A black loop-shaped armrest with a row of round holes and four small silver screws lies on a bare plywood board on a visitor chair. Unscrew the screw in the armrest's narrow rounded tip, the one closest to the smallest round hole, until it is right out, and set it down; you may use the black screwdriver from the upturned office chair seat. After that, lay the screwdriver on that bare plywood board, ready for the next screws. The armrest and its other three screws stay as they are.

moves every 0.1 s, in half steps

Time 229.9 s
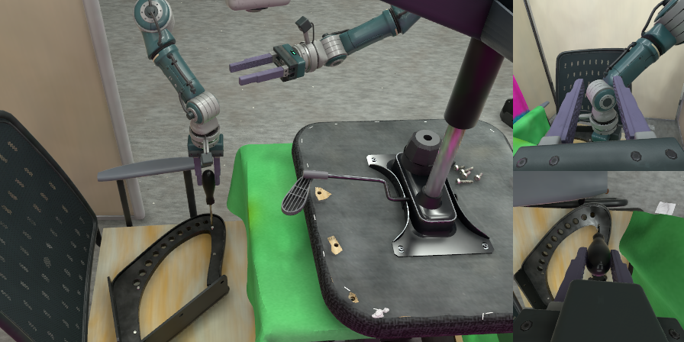C547 R471739468500600500600500493032e444645503 L488663476409498458458500591040e588633510

R500500500500624500500
R500500500500626500500
R500500500502622501500
R500500500500624500500
R502500501500624500500
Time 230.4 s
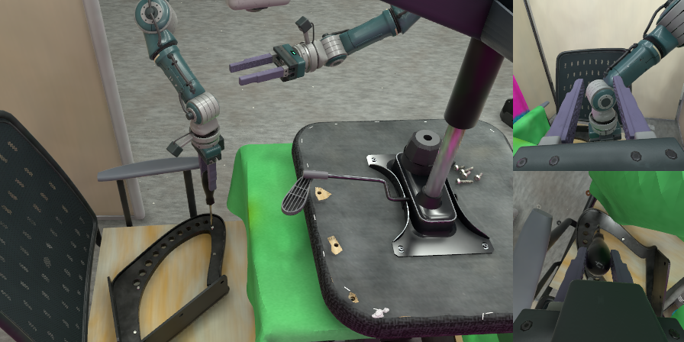C547 R471739468500600500542500409032e444646504 L488663476409498458458500591040e588633510

R499500502500624500500
R501500498500626500500e503502502
R500500500500624500500
R500500500500626500500
R500500500500624500500
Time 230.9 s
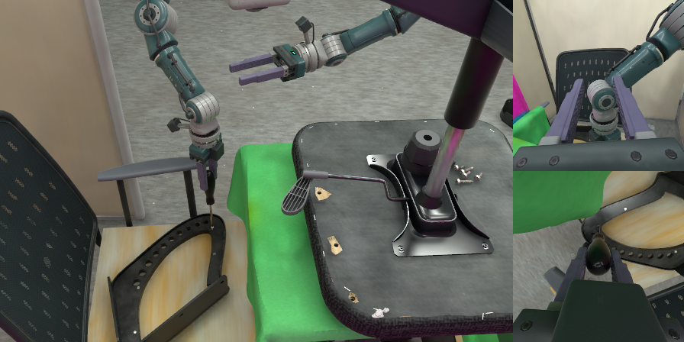C547 R471739468500600500441500419032e444648506 L488663476409498458458500591040e588633510

R500500500502626501500
R502500501500626500500
R500500500500624500500
R500500500500624500500
R501500498500624500500
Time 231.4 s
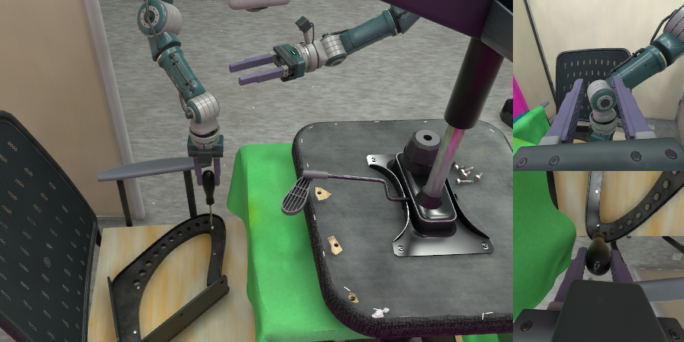C547 R471739468500600500401500512032e446650508 L488663476409498458458500591040e588633510

R502500501500624500500e502504504
R500500500500624500500
R498500499500624500500
R500502500500616500500
R500502500500574500500
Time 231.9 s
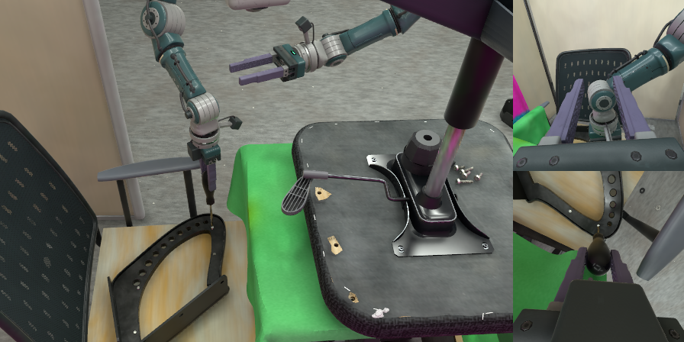C547 R471739468500600500462500592032e447651510 L488663476409498458458500591040e588633510

R500502500
R500502500500508500500
R500502500500510500500
R501502498500502500500
R500502500500492500500
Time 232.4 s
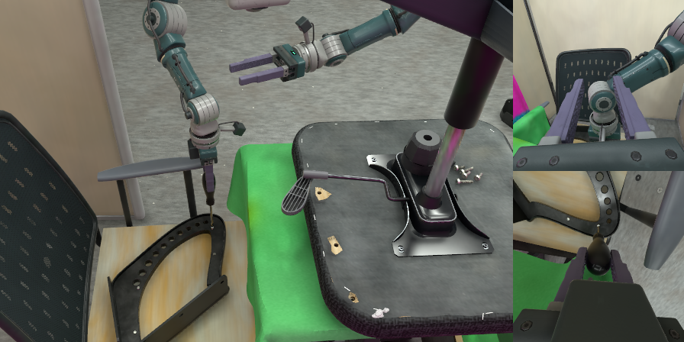C547 R471740468500600500476500597032e448651510 L488663476409498458458500591040e588633510

R500500500500498500500
R497500500500508500500
R498500499500502500500
R500500497500492500500
R501502498499498502500
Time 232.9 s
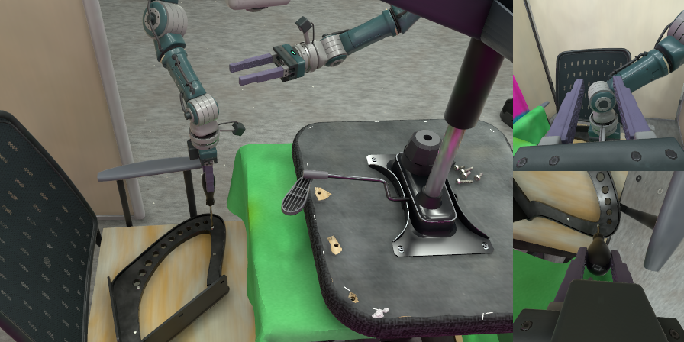C547 R471740468500600500474500597032e448651510 L488663476409498458458500591040e588633510

R503502500499508502500
R502502501500506500500
R500502500500498500500
hold
hold
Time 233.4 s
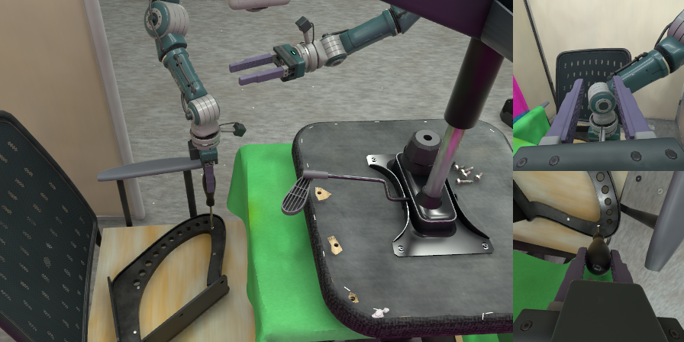C547 R471740468500600500476500597032e449651510 L488663476409498458458500591040e588633510

hold
R500502500500450500500
R499504502500402500500
R499504502500376500500
R499504502500374500500
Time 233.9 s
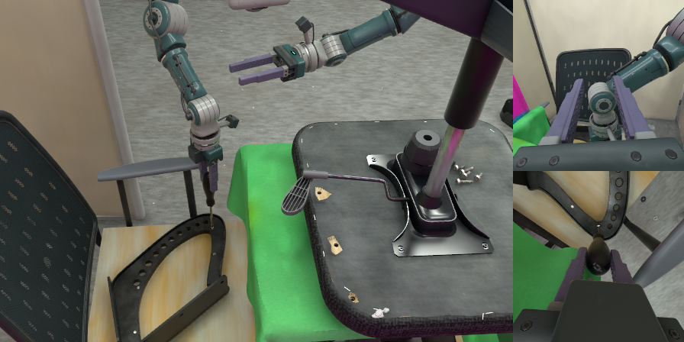C547 R471740468500600500431500572032e448650509 L488663476409498458458500591040e588633510

R499504502500374500500
R499504502500372500500e492492491
R499504502500370500500
R499504502500370500500
R499504502500372500500
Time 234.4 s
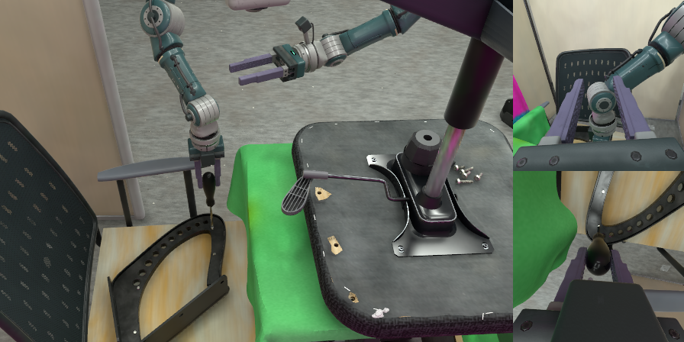C547 R471740468500600500404500473032e447649507 L488663476409498458458500591040e588633510

R499504502498372499500
R499504502498370499500
R500504503499370502500
R502504501499372502500
R499504502500372500500
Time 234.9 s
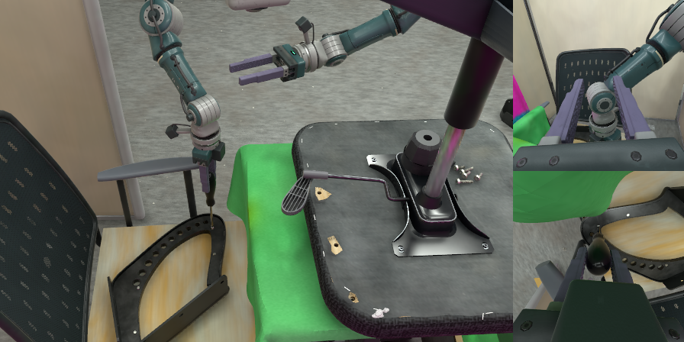C547 R471740468500600500479500402032e447648506 L488663476409498458458500591040e588633510

R497504500498372499500
R499504502498372499500
R499504502499370502500e499490492
R500504500499372502500
R499504502500372500500
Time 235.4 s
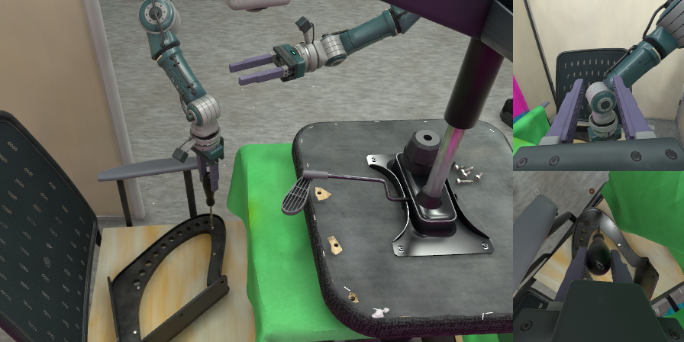C547 R471740468500600501577500436032e447646504 L488663476409498458458500591040e588633510

R499504502498374499500
R499504502498370499500
R499504502498380499500
R500504500499420502500
hold
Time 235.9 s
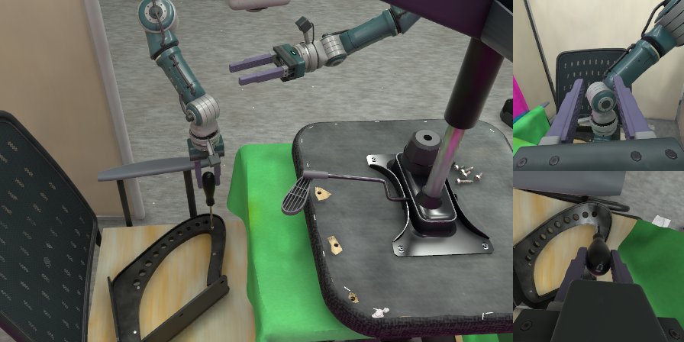C547 R471740468500600500597500526032e446645503 L488663476409498458458500591040e588633510

R500502500499500502500
R499500502498514499500
R499498502498514499500
R500494500500506500500
R500490500
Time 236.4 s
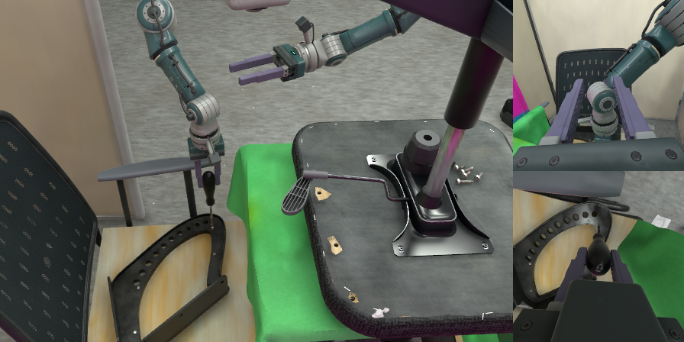C547 R471740468500600500598500522032e445645503 L488663476409498458458500591040e588633510

R500492500500508500500
R498496499500548500500
R500498500500592500500
R500498500500616500500
R500500500500624500500e503502502
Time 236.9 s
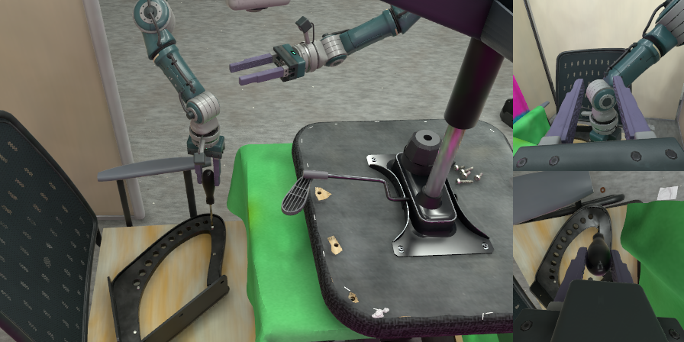C547 R471739468500600500596500472032e444646504 L488663476409498458458500591040e588633510

R498500499500624500500
R500500497500624500500
R500500500500624500500
R500500500502626501500
R500500500502624501500
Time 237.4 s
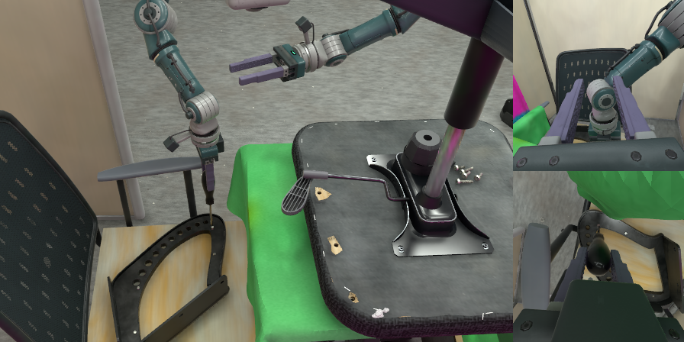C547 R470739468500600500521500402032e444647505 L488663476409498458458500591040e588633510

R502500501500624500500
R500500500499626502500
R500500500500624500500e498504503
R500500500500624500500
R498500499500626500500
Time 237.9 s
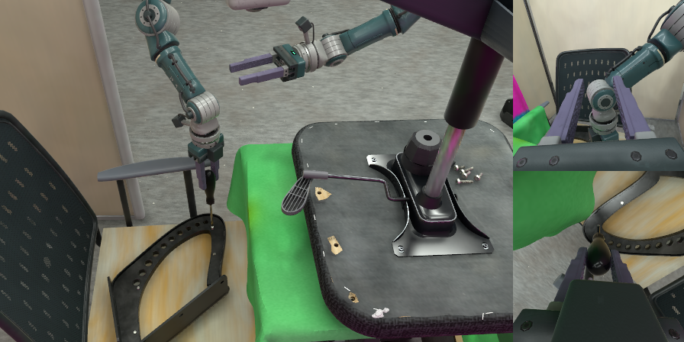C547 R471739468500600500425500433032e445648506 L488663476409498458458500591040e588633510

R500500500500624500500
R502500501500624500500
R500500500500626500500
R500500500500624500500
R500500500500624500500
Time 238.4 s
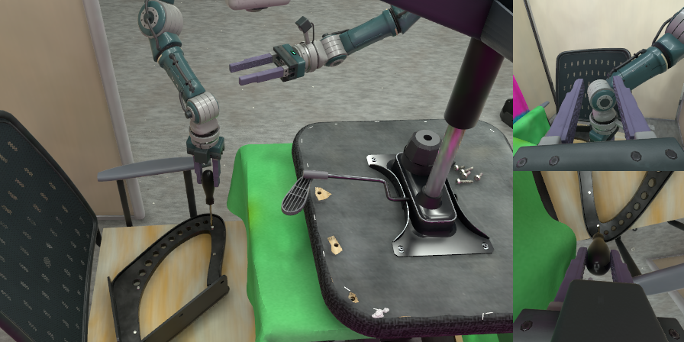C547 R470739468500600500406500534032e446650509 L488663476409498458458500591040e588633510

R502500501500624500500
R501500498500624500500e506504505
R501502498500614500500
R501502498500572500500
hold
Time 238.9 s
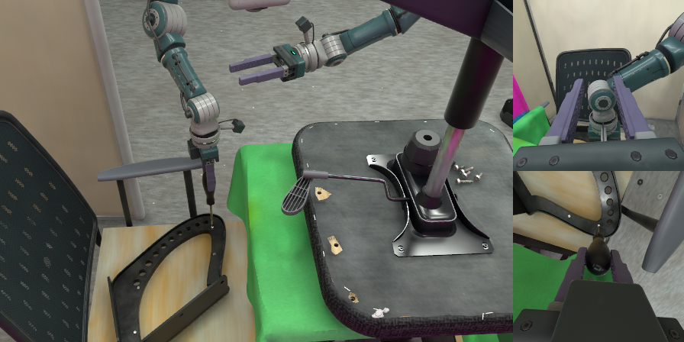C547 R471739468500600500472500596032e448652510 L488663476409498458458500591040e588633510

R499502502500508500500
R498502499500510500500
R498502499500504500500
R500500500500492500500
R500500500499496502500
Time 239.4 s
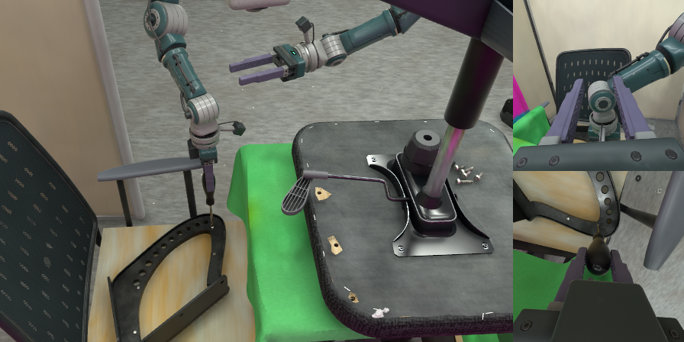C547 R471740468500600500475500597032e448652510 L488663476409498458458500591040e588633510

R498500499500506500500
R500500497500502500500
R500500497500494500500
R503502500499498502500
R503502500500508500500
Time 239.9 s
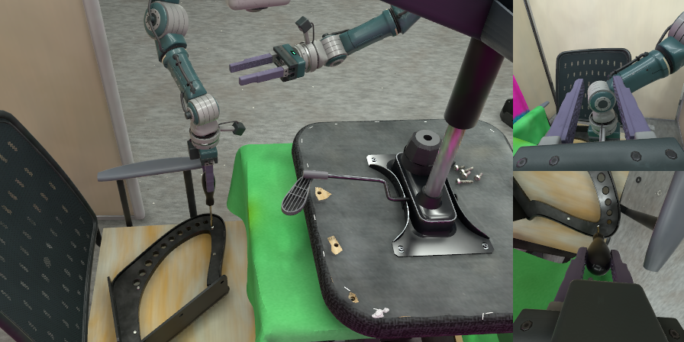C547 R471740468500600500475500597032e449652510 L488663476409498458458500591040e588633510

R502504501498506499500
R499504502498498499500
hold
hold
hold
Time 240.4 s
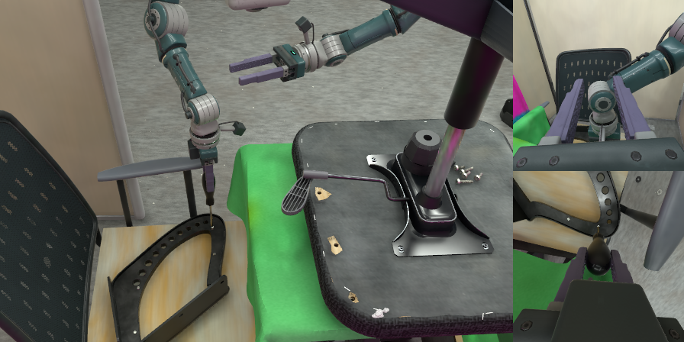C547 R471740468500600500475500597032e449652510 L488663476409498458458500591040e588633510

hold
R502502501
R503500500
R502500501500496500500
R502500501500494500500
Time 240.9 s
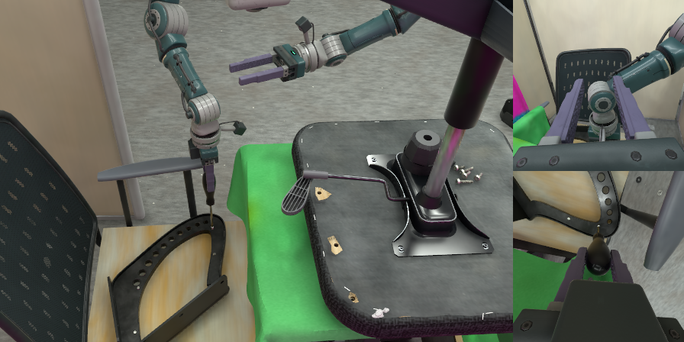C547 R471740468500600500474500597032e449652510 L488663476409498458458500591040e588633510

R499500502500502500500
R497500500500512500500
R497500498500506500500
R500500497500492500500
R501500498
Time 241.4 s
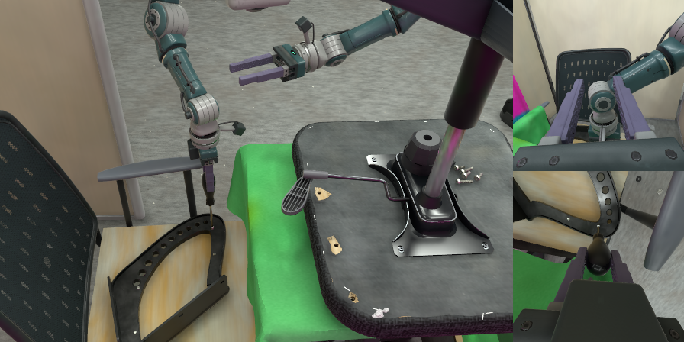C547 R471740468500600500474500597032e448652510 L488663476409498458458500591040e588633510

R503500500500498500500
R502500501500508500500
R500500503500512500500
R499500502500500500500
R497500500500486500500
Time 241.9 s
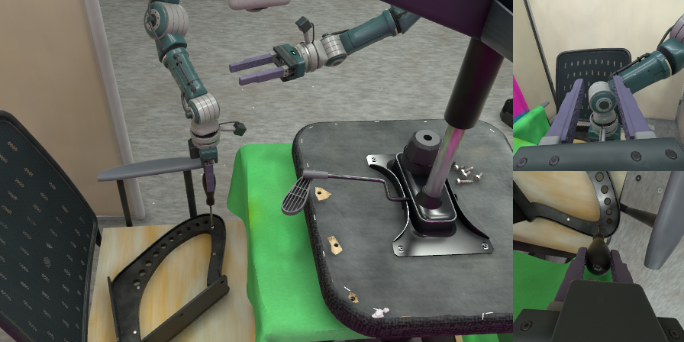C547 R471740468500600500476500597032e449652511 L488663476409498458458500591040e588633510

R497500498500492500500
R500500497500506500500
R502500497500510500500
R504498498
R503498502500494500500
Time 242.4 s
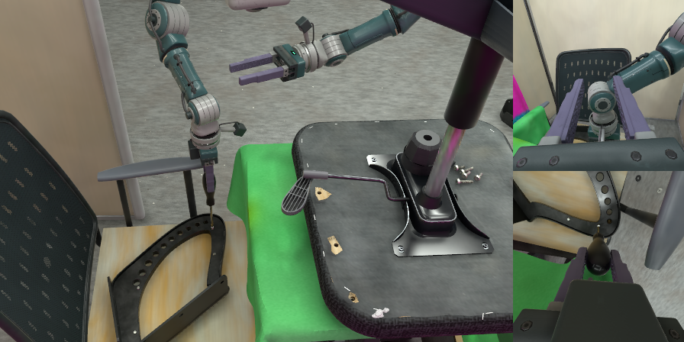C547 R471740468500600500477500597032e449652510 L488663476409498458458500591040e588633510

R499500504500488500500
R496502502500498500500
R496500499500512500500
R497498498500510500500
R501500496500498500500
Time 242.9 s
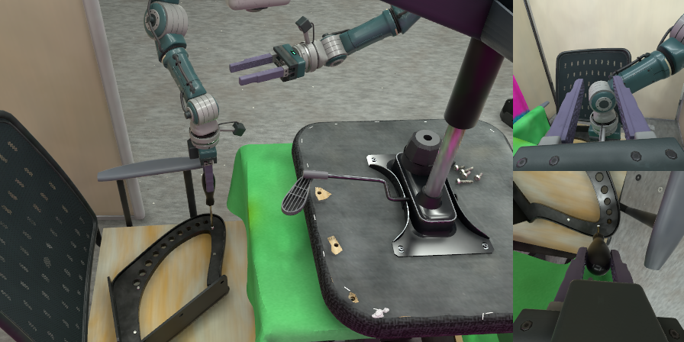C547 R470740468500600500477500597032e448652511 L488663476409498458458500591040e588633510

R501502498
hold
R502502501
hold
hold
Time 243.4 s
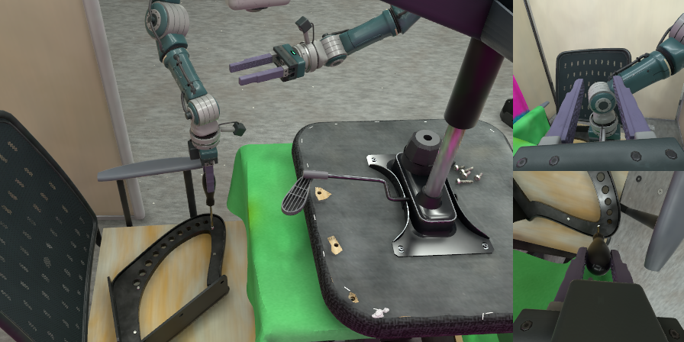C547 R471740468500600500476500597032e449652511 L488663476409498458458500591040e588633510

R500502500500456500500
R500504500500410500500
R500504500500384500500
R499504502500382500500e490492490
R499504502498382499500
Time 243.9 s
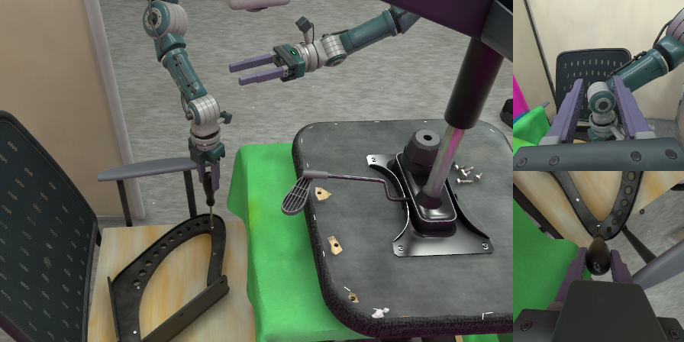C547 R471740468500600500415500552032e448651509 L488663476409498458458500591040e588633510

R499504502498380499500
R500504503500382500500
R502504501500382500500
R499504502500380500500
R499504502498380499500
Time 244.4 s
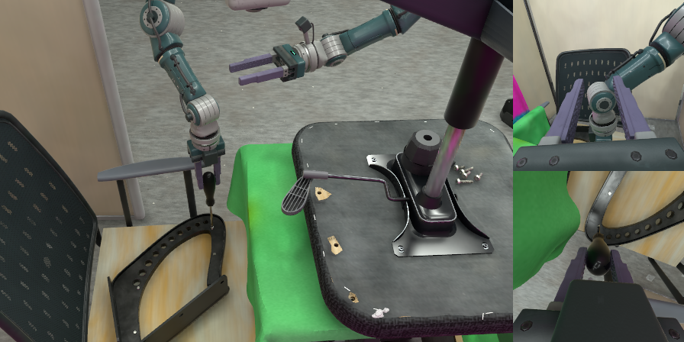C547 R471740468500600500410500456032e447649507 L488663476409498458458500591040e588633510

R499504502500382500500
R499502502500388500500
R500502503500426500500
hold
hold
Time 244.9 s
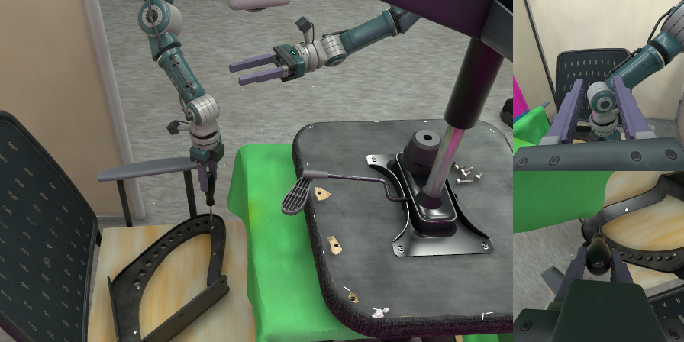C547 R471740468500600500453500411032e446649506 L488663476409498458458500591040e588633510

hold
R500502500500508500500
R499500502500516500500
R499496502
R499492502500506500500
R500492500
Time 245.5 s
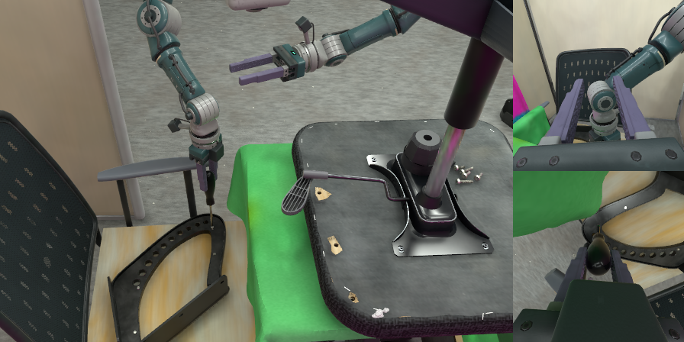C547 R471739468500600500447500415032e445649507 L488663476409498458458500591040e588633510

R500488500
R501466498e469488494
R500436500
R498408499
R497390500
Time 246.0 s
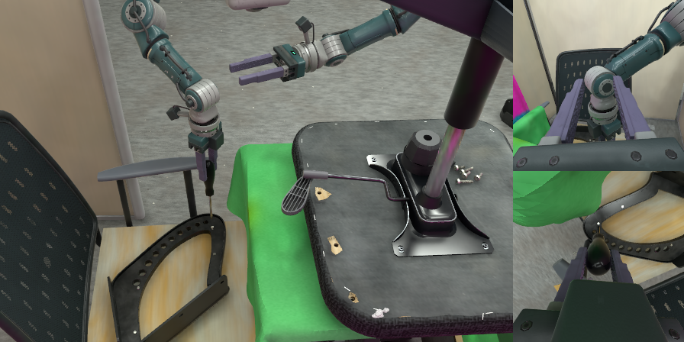C547 R471728468500600500447500415032e436646506 L488663476409498458458500591040e588633510

R496380499500504500500
R493378499502508501500
R484380498503516500500
R478380496503524500500
R472384496502532501500
